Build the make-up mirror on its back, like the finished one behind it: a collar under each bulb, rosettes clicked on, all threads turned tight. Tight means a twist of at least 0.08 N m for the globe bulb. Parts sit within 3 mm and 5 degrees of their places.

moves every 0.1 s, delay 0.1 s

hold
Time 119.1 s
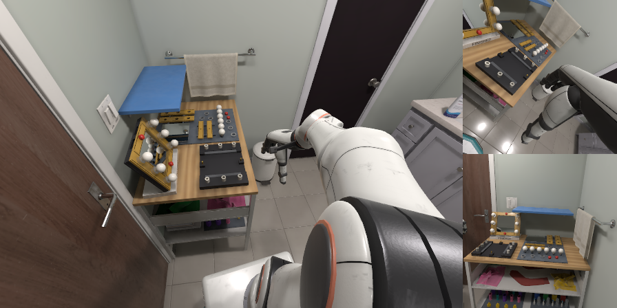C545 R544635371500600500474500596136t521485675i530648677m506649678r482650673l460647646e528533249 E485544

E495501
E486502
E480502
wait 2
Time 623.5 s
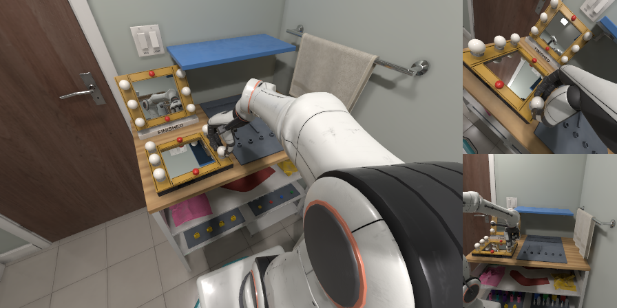C545 R494624377500600499439501579029t520541676i534592677m508591676r486559580l469559572e531532256 E480545

R500500500501521499500
R500500500501521499500
R500500501501521500500
R500500501501521500500
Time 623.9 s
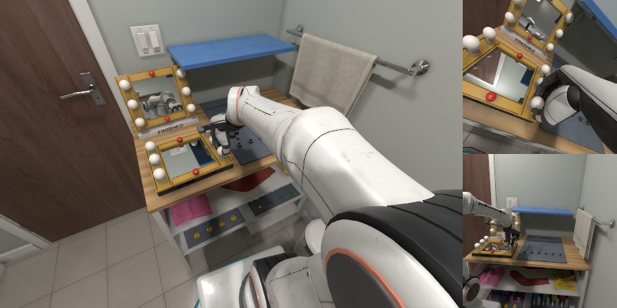C545 R494624377500600499468501595029t521542676i534593677m508592676r486560579l469559572e533533251 E480545

R500500501500521499500
R500500501500522499500
R500500501500523499500
R500500501500524499500
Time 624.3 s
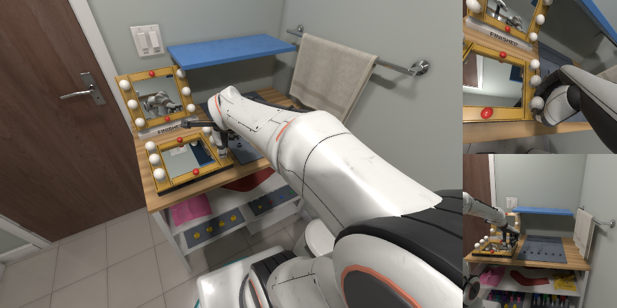C545 R494624377499600500504500600029t521542676i534593677m508592676r486560579l469559572e536533252 E480545

R500500501500526499500
R501500501500534499500
R501500502500542499500
R501499502500547498500
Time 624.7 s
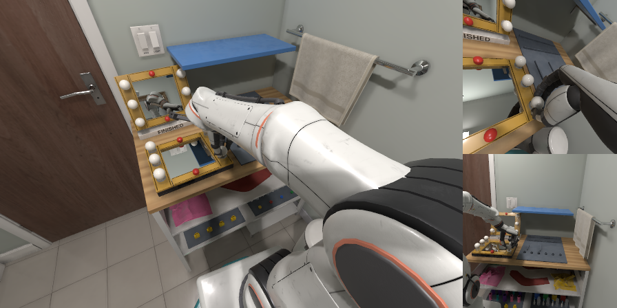C545 R494624377499600500541501591029t522542676i534593677m508592676r486560579l469559572e535532258 E480545

R501499502499550498500
R502499502499552499500
R502499502499554499500t503517495r500501500
R503499501499548499500t501508498i499496499m500498499
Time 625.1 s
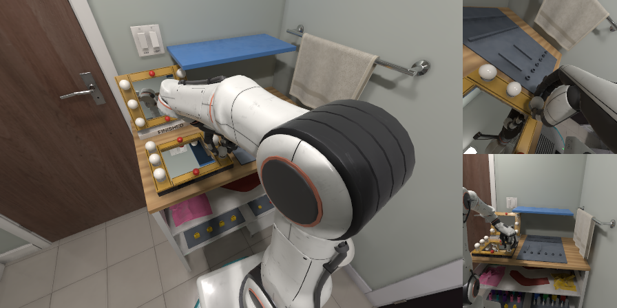C545 R494624377499600501592501539029t522541676i534593677m508591677r486560579l469559572e523533276 E480545

R503499501499538499500t500499500i500501500m500501500r500499500
R502499500499524499500r500499500
R502499500499510499500t501499500i500502500m500502500
R502499500500503500500t501499500i500503500m500503500
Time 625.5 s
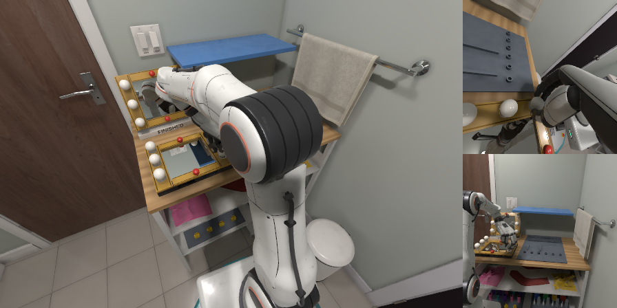C545 R494624377500600500599500483033t521539676i534593677m508592677r486560580l469559572e514537291 E480545

Rt501498500i500505500m500504500
Rt500493500i500506501m500506501r500498506l501498505
Rt500492500m500506501r500498505l500498504
Rt500496500m501504501r500498510l501498508
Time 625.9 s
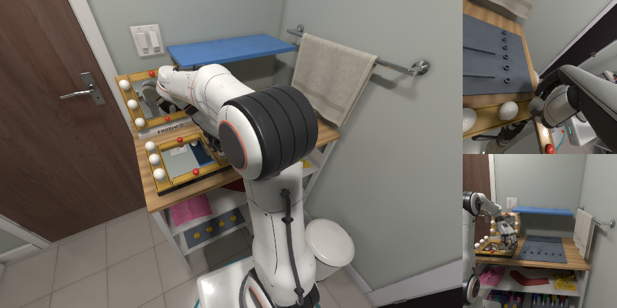C545 R494624377500600500598500480041t522535676i534599677m508597677r486559581l469558573e514537292 E480545

Ri500501500m501502500l500499504
R501499499500490500500i500501500r500500506
R501500499500477500500m500501500r500500503l500500502
R501499499500463500500r500500503
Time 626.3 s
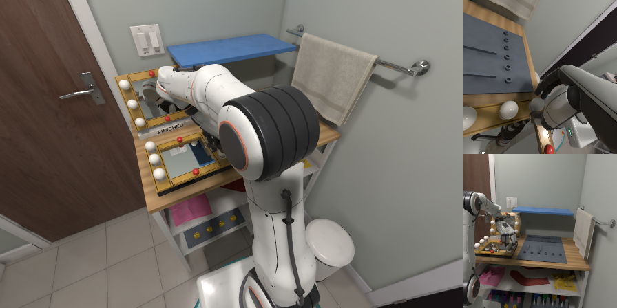C545 R494624377500600500600500491049t521531676i534601678m509601677r486557592l469556580e515536288 E480545

R501499500500452500500l501500502
R500498499501448501500l501500502
R500498498501448501500l500500502
R500498499501450501500l500500502
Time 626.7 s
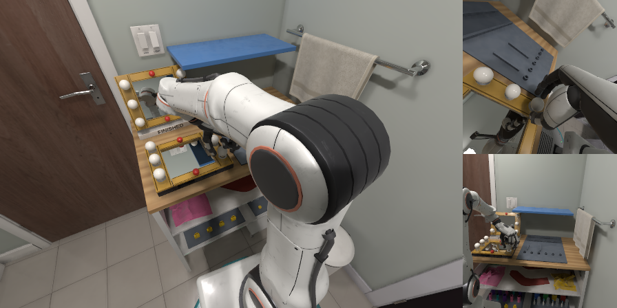C545 R494624377500600499587501550049t521531676i534601678m509601678r486557594l470556582e524532275 E480545

R500499499501453501500l500499502
R500499499501457501500
R501498499501467501500
R501498499502473501500
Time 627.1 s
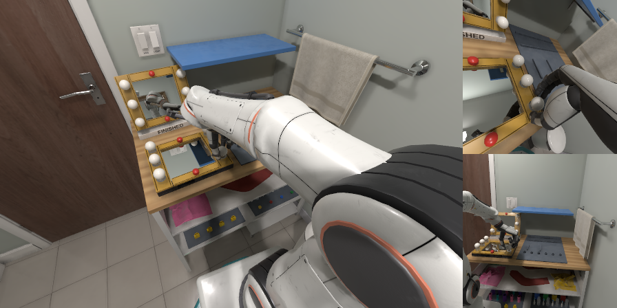C545 R494624377501600498532501595049t521531676i534601678m509602678r486557594l470555585e534532257 E480545

R501499499501476502500
R501499500501477502500
R501499501501478501500
R501499500501480501500
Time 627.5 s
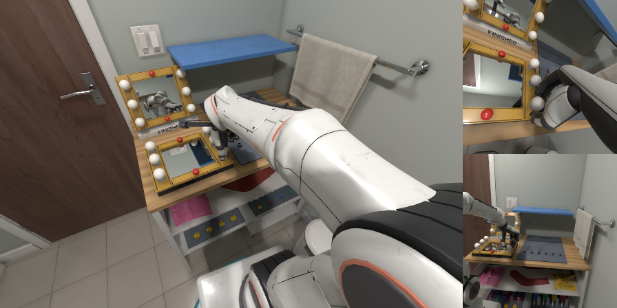C545 R494624377501600499494501600049t521531676i534601678m509602678r486557594l469555585e535533251 E480545

R501499500500480501500
R501499500500480501500
R501499500500480501500
R500499500500479501500
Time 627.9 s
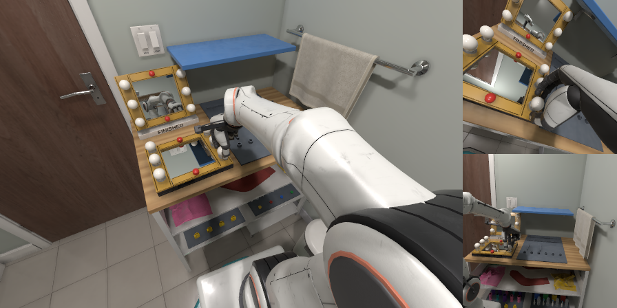C545 R494624377501600500463501593049t521531676i534601678m509602678r486557594l469555585e533533251 E480545

R500499500500478501500
R501500500499477501500
R500499500499477502500
R500500501500476502500
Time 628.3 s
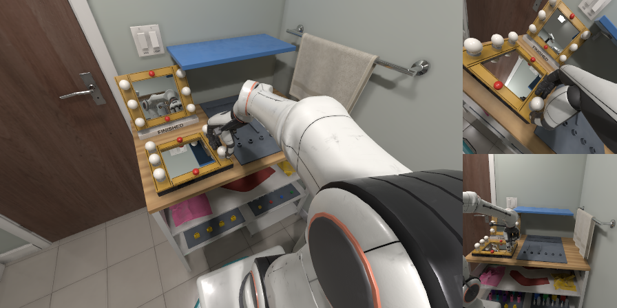C545 R494624377501600500431501572049t521531676i534601678m509601677r486557594l469555585e530532259 E480545

R501500500500472501500
R501500500499467500500
R500500500499463500500t500502500i500498500m500498500
R500500500498459501500i500499500m500499500l501500499
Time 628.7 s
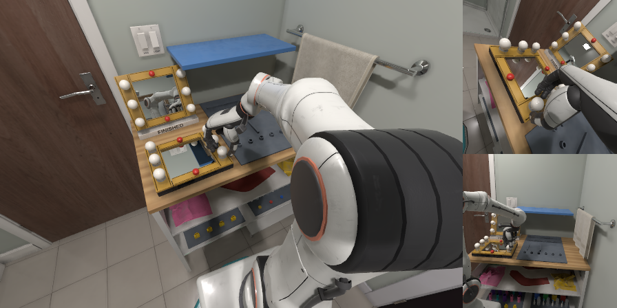C545 R494624377501600501409500541049t521531676i534601678m509601678r486557594l469555585e530532268 E480545

R500500500498455501500t500509499i499496499m500496499r499500497l501501497
R501500500498458500500t500504500i500495500m500496500r499500500l501500500
R501500500498464500500t500508500i500490500m500491500l500500501
R500500499498476500500t500504501i500494501m500494501
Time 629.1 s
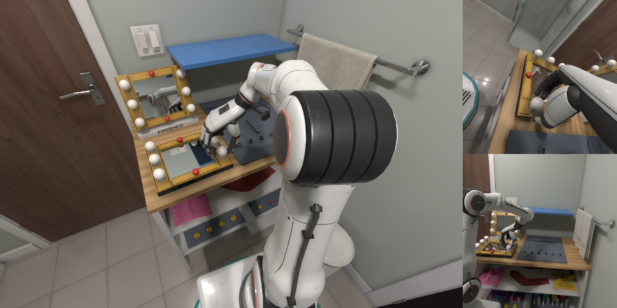C545 R494624377500600502402500479039t522537676i533597678m509598677r486557592l470556583e529534288 E480545

Rt500504499i500501499m500500499r500500499l500500499
R500500499498506499500t501512496i499499498m500500498r500500496l501500496
R500500499499521500500t501520494i499495497m500496497
R499499499500533500500t502518495r500500496l501501496
